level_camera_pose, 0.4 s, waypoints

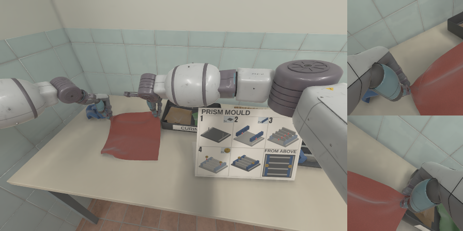R -99 476 583, 0 100 -1, 12 1 99, 0, tips 21 52 154, 30 67 156, 6 62 154. L -361 487 585, 14 99 -2, -10 -1 -99, 0, tips 21 -46 153, 26 -64 155, 9 -56 78. Base. Head 6 40. Camera 588, 0 64 77, 100 0 0
R475619396500600499512501599000t500500500i500500500m500500500 L410622396514599498490499401000t500500500i500500500m500500500 B500500500 E500500

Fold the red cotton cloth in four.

R476620397500600500512500599000t503528488i498479491m501493496 L410623398514599498490500401000t504472489i505529487
